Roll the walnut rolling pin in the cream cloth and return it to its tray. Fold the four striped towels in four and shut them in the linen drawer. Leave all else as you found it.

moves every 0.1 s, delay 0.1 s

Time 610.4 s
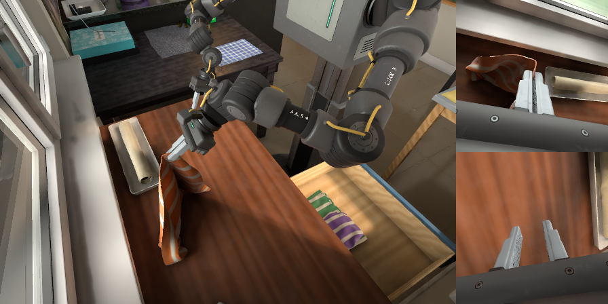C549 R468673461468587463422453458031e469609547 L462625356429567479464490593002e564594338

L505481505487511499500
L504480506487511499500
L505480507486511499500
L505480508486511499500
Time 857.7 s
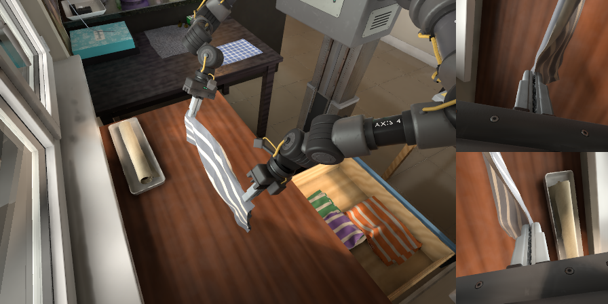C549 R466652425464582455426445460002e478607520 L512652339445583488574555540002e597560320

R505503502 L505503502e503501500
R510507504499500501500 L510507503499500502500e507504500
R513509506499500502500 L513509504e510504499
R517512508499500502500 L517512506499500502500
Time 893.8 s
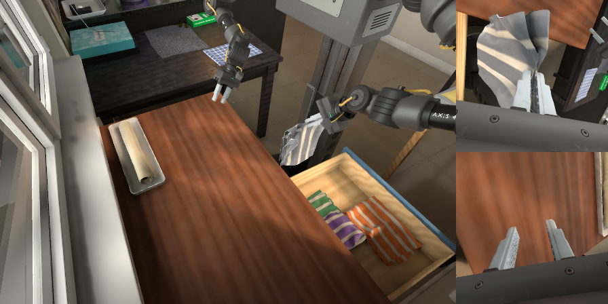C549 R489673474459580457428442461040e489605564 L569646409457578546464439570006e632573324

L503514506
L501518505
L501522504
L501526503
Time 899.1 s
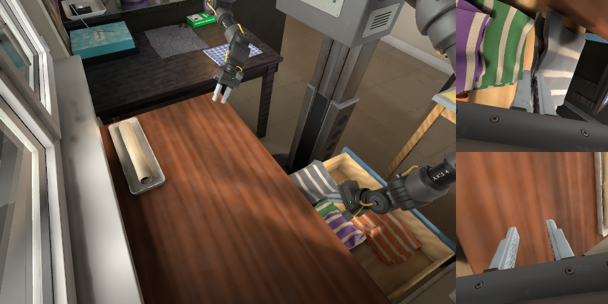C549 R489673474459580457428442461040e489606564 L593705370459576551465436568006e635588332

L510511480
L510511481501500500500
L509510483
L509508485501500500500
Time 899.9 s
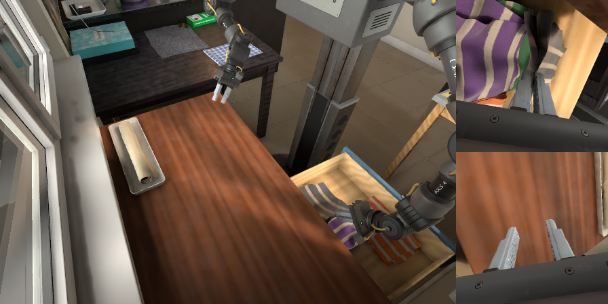C549 R489673474459580457428442461040e489606564 L600712356459574554466433566006e634594336

L507507487
L507506487
L507506487501500500500
L505506488
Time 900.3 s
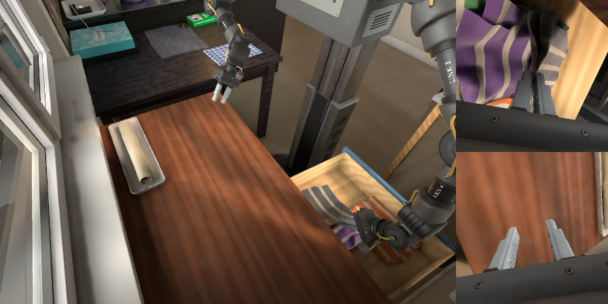C549 R489673474459580457428442461040e489605564 L603715351460574554466433566006e633598338

L505506489
L505506490500501499500
L506505489
L505505490
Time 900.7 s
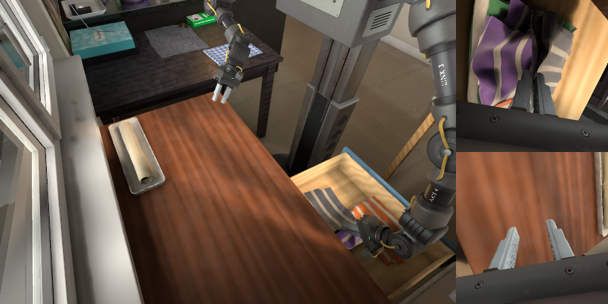C549 R489673474459580457428442461040e489606564 L605717346461574555466433566006e631603342

L506505490
L504505491500500499500
L504504491
L503503494
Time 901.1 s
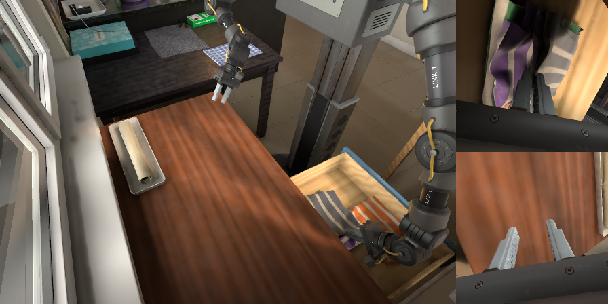C549 R489673474459580457428442461040e489606564 L607719342461574555466433566006e628608346

L502502496
L501501498
hold
hold
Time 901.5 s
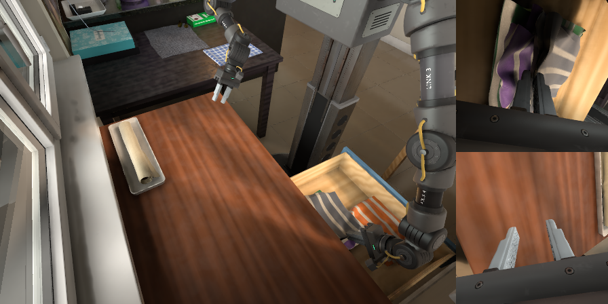C549 R489673474459580457428442461040e489606564 L608720341461574555466433566006e626611349

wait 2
L500500500500501500503
hold
L500500500500500500510
L500499500
hold
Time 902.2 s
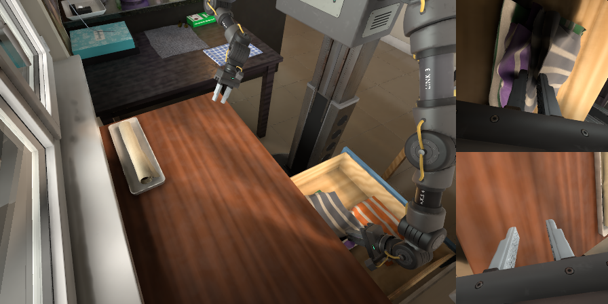C549 R489673474459580457428442461040e489606564 L608720341462574555466433566016e626612349

hold
L500499500500500500505
hold
L500499500
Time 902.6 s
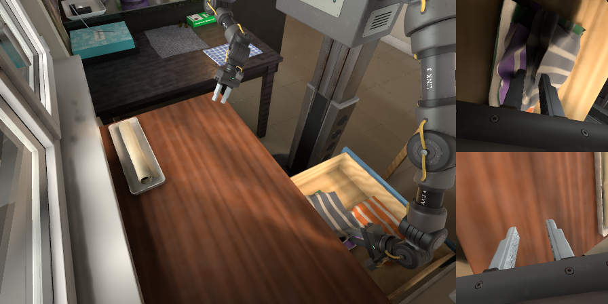C549 R489673474459580457428442461040e489606564 L608720341462574555466433566021e626611348

L501498499
L502497497
L503495495
L504493494
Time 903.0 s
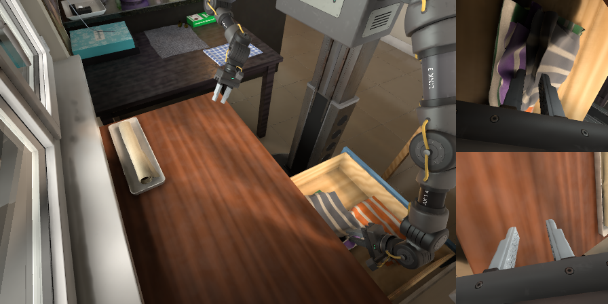C549 R489673474459580457428442461040e489606564 L608719341462574555466433566021e627610347

L505491493
L505490493
L505488493
L504488494500500500503
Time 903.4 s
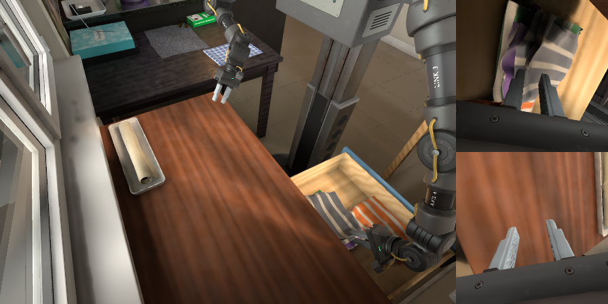C549 R489673474459580457428442461040e489606564 L610716338462574555466433566021e629606344

L505486495499500500500
L505484498498500500504
L506480500496499499500
L508477502495499499506e517460478
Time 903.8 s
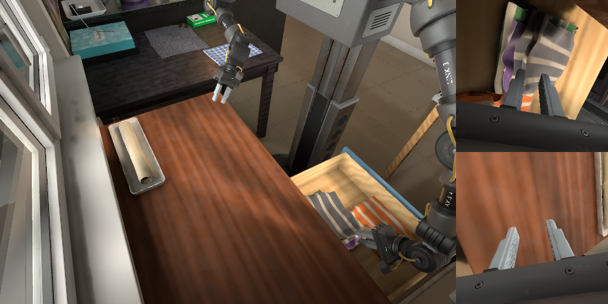C549 R489673474459580457428442461040e489606564 L612710336462575554466434567021e633598338

L509474502494499499500
L511473503494499499500
L510473503494499500500
L510473504494499500505
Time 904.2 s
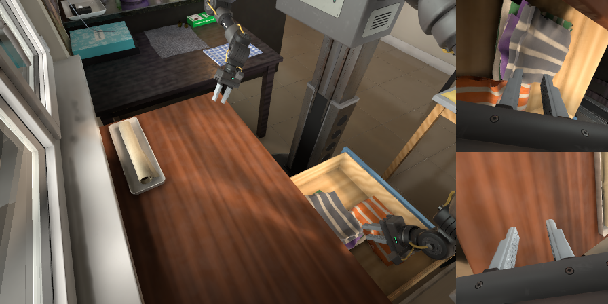C549 R489673474458580457428442461040e489606564 L615701337462580547463441572027e640581330

L510476504495499499500
L508479504495499499500
L506484503496499499500
L504489502496499500500
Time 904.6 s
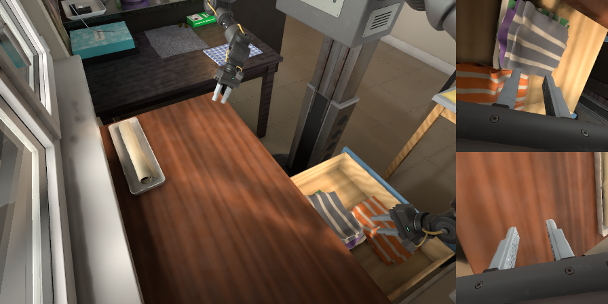C549 R489673474458580457428442461040e489606564 L619691338462584539462447576032e648568328

L502494501
L501498500
L500500500500500500500
hold
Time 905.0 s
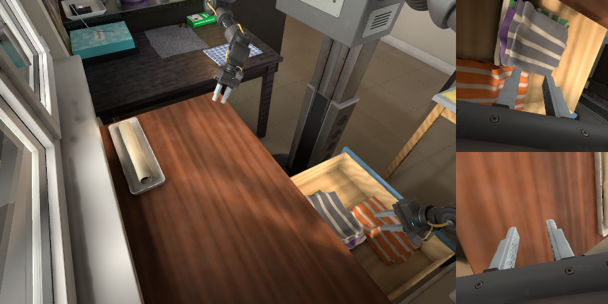C549 R489673474459580457428442461040e489606564 L620688339462585536461450577032e650564328

hold
L502500502497503500500
L504499503495506501500
L508498506492509501500
L511498508491510501500
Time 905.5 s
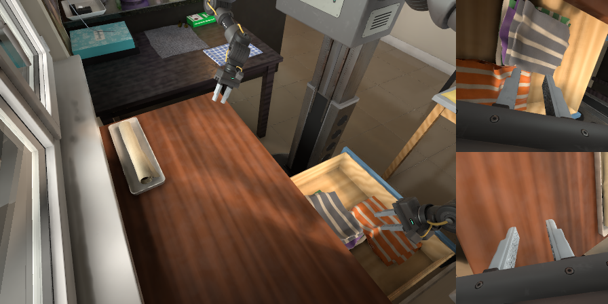C549 R489673474459580457428442461040e489606564 L621688339463586534464453580032e651563328

L515498511490512501500
L518498513489513502500
L521497515489513502500
L523497517488514502500
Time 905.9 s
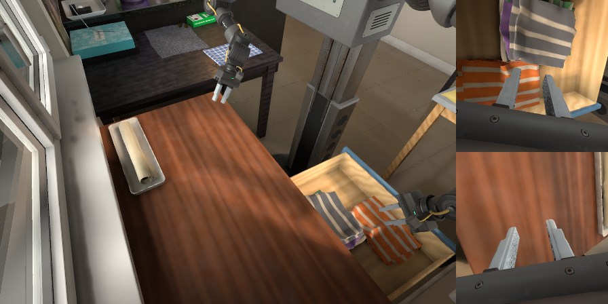C549 R489673474459580457428442461040e489606564 L625687343466590529476462589032e653560329

L523497518488514502500
L524497518487514502500
L524498518487514502500
L524498519487515502500
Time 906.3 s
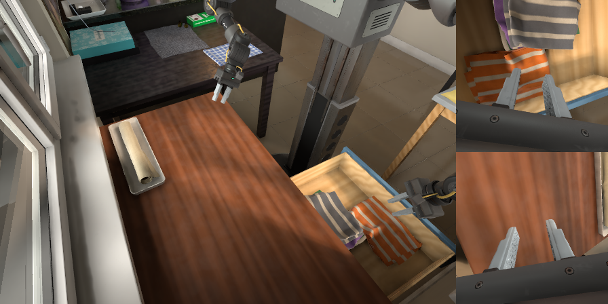C549 R489673474459580457428442461040e489606564 L636686350469593518498480598032e657558330

L523499518488514502500
L523499517488514502500
L522500518488514502500
L522501519488514502500
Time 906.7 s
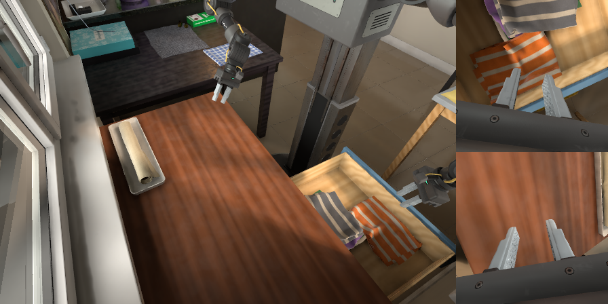C549 R489673474459580457428442461040e489606564 L645685357469595508518497598032e659561331

L523503519488513502500
L524504520488513502500e510526515
L525505522488514502500e511529518
L525506522488514502500e512531521
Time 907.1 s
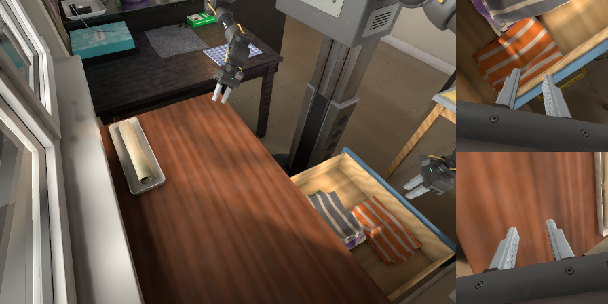C549 R489673474459580457428442461040e489605564 L654686365467594499537514592032e661570336

L523507522488514502500e515530525
L523507521487513502500e518528529
L521508519488513502500e519524531
L519509518488513502500e519522532
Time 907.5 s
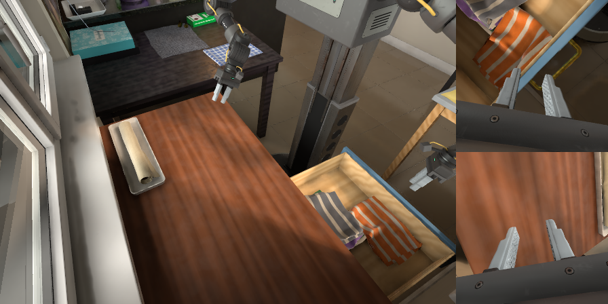C549 R489673474459580457428442461040e489606564 L664689373464593490553530580032e667581345

L515509515489512501500e518517530
L512509513490510501500e516514528
L509510509492508501500e514510525
L507512508494507501500e512509523
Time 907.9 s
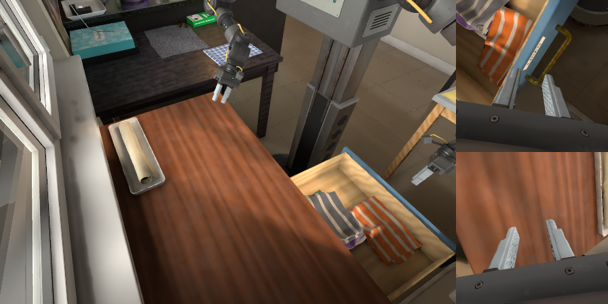C549 R489673474459580457428442461040e489605564 L671692380459590483564542564032e674588357

L505514508495506501500e510509522
L505516507495506501500e510510524
L505518507494506500500
L505518506495505500500
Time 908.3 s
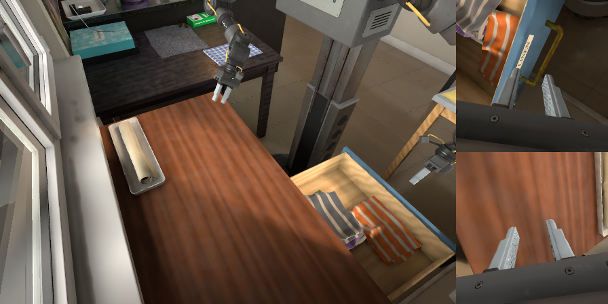C549 R489673474459580457428442461040e489606564 L673698383456587480569548554032e678592367

L503518506495505500500
L503518505496505500500
L503516505496505500500
L503514504496504501500
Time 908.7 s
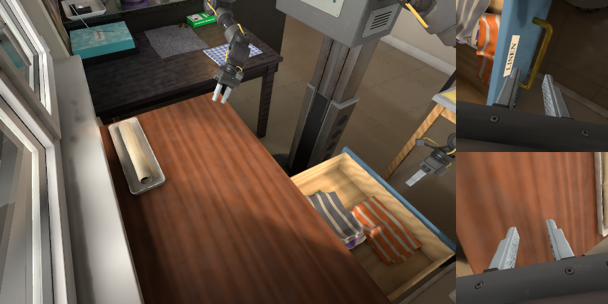C549 R489673474459580457428442461040e489605564 L675705385454586477573551545032e680598376

L502510502496503501500
L501506502497503500500
L500503501
L500501500
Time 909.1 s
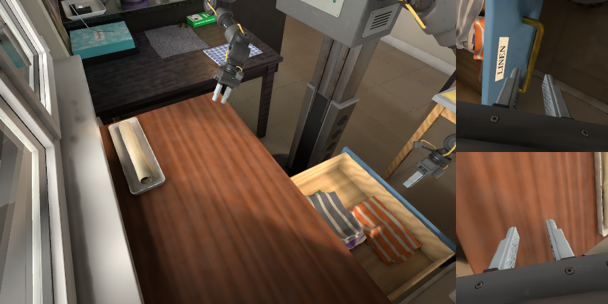C549 R489673474458580457428442461040e489605564 L675710386452584475574554539032e680603384

hold
hold
hold
L499502500
L497505499
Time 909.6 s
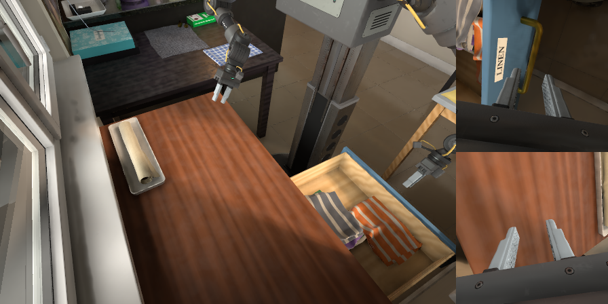C549 R489673474458580457428442461040e489606564 L675710386452584475575554538032e680603385

L495508497
L494511496
L492513495
L492515496
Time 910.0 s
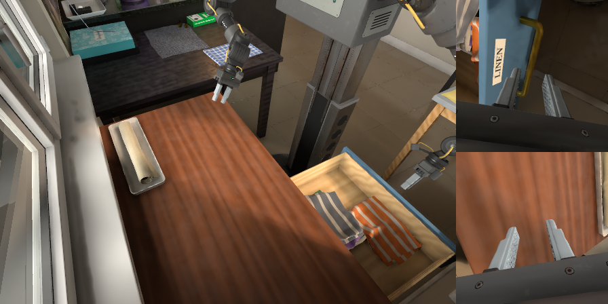C549 R489673474459580457428442461040e489606564 L674713385452584475575554538032e678604386

L492514496
L493513497
L493512495
L493512496
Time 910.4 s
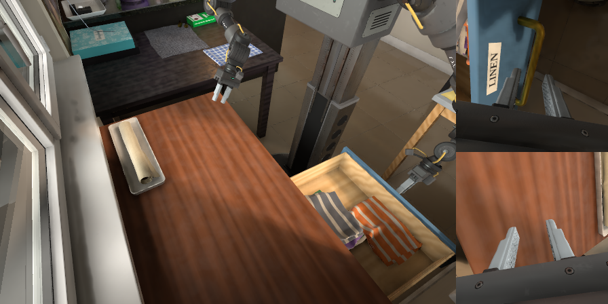C549 R489673474459580457428442461040e489606564 L671718384452584475575554538032e676608389

L493512497
L494511497
L495509498
L497506498
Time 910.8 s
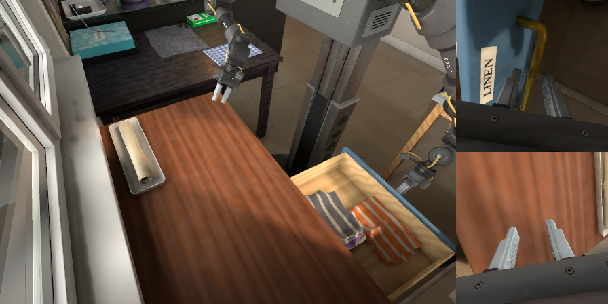C549 R489673474459580457428442461040e489606564 L668723382452584475575554538032e673612392

L498503499
hold
hold
L501500500500500500494
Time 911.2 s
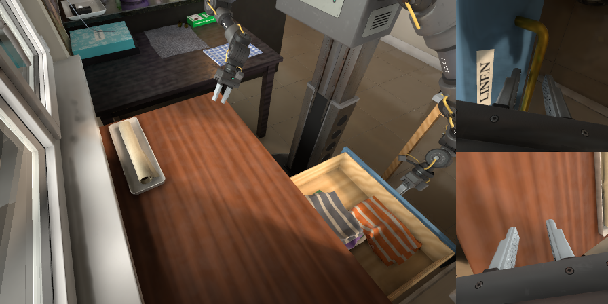C549 R489673474459580457428442461040e489606564 L667725382452584475575554538032e672613393

hold
L500500500500500500494
L500500500500500500494
hold
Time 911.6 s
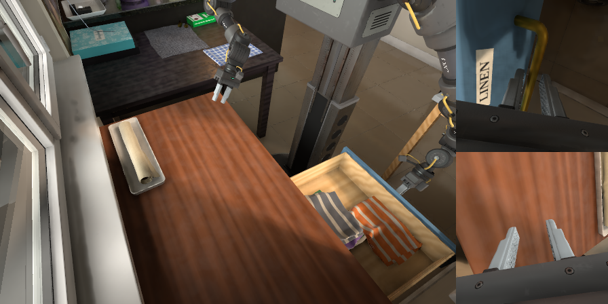C549 R489673474459580457428442461040e489606564 L667725382452584475575554538023e672613394

L500500500500500500494
hold
L500500500500500500495
hold
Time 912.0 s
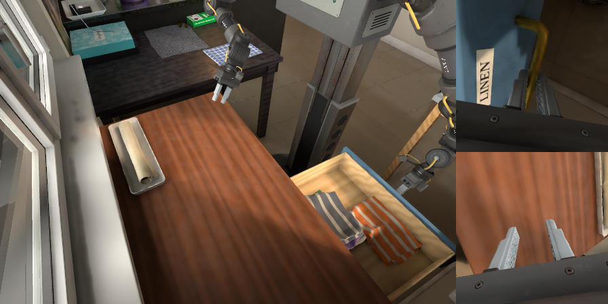C549 R489673474459580457428442461040e489606564 L667725382452584475575554538014e672613394

L501500501500500500496
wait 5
L500501500
L499502499500501500500
L498502499
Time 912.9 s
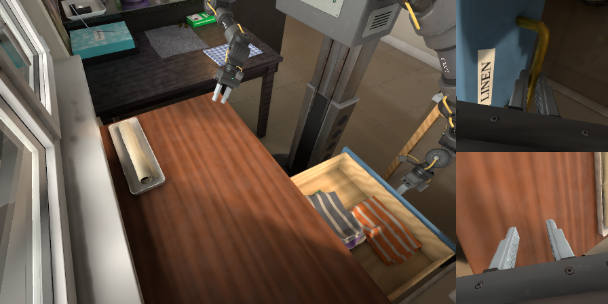C549 R489673474459580457428442461040e489606564 L667725382451584475574555539012e672613394

L496502498
L494502497
L491502495
L489502494
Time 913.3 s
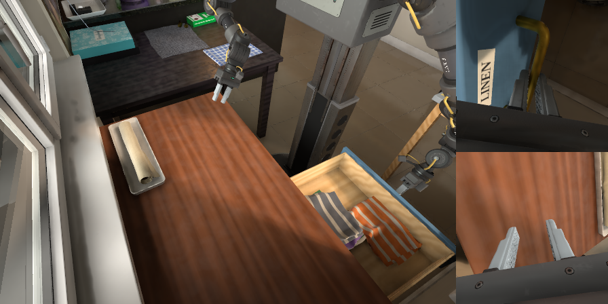C549 R489673474459580457428442461040e489605564 L666725381451584475574555538012e672613393

L487501494
L486501493
L485501492
L484502492
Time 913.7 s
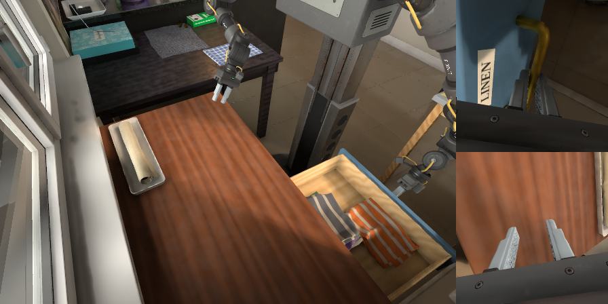C549 R489673474459580457428442461040e489606564 L662725379452584475575554539012e671612387

L483502491
L481502491
L481502491e490501483
L479502490e489500483
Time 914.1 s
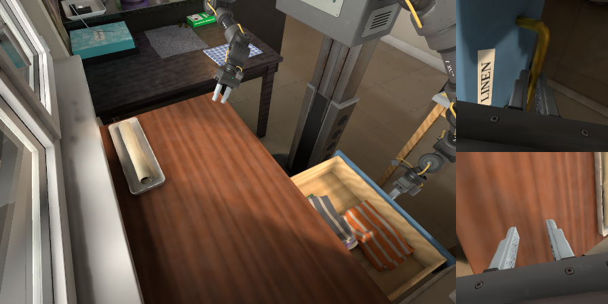C549 R489673474459580457428442461040e489606564 L656725376452584475575554539012e669611381

L479502490e489499484
L478502489
L478502489
L477502489
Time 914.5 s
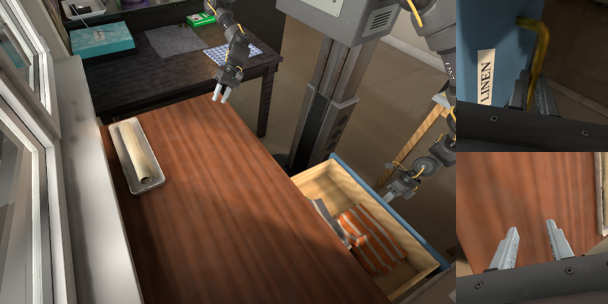C549 R489673474458580457428442461040e489606564 L649725373452584475575554539012e666610374

L477502489
L477502489
L476502489
L476502489
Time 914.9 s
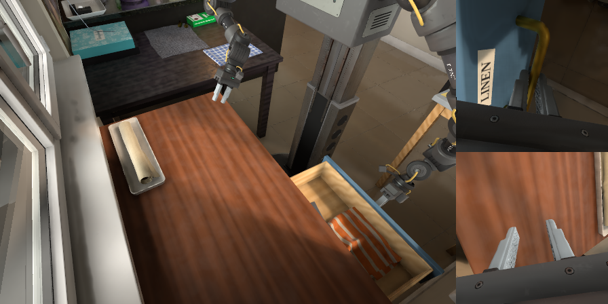C549 R489673474458580457428442461040e489606564 L642725369452584475575554539012e663609369

L476502489
L477502489
L476502489
L477502489
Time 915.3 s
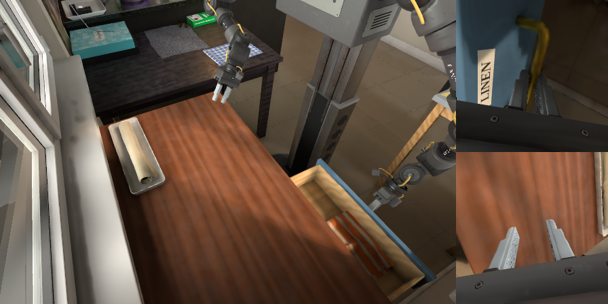C549 R489673474458580457428442461040e489606564 L633725365452584475575554539012e660608364

L477502489
L479502490e488500490
L478502490
L480502491
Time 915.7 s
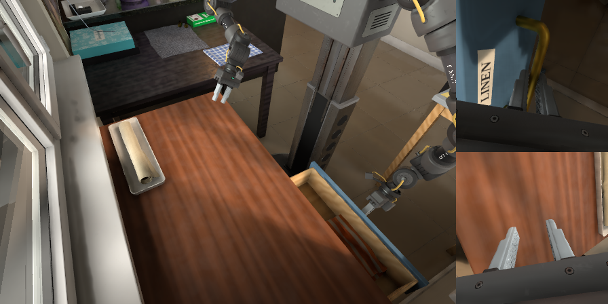C549 R489673474458580457428442461040e489606564 L626725361452584475575554539012e656608360

L480502491
L481502492
L482502492
L483502493
